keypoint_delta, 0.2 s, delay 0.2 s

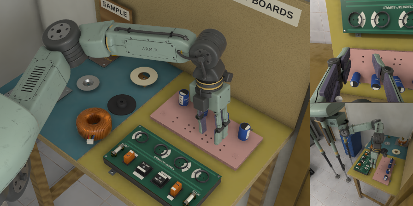R 143 885 770, 11 99 -11, -76 16 63, 43. Base. Camera 1008, 0 71 70, 100 0 0

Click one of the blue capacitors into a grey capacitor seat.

R550512582480512522479496522 B500500500
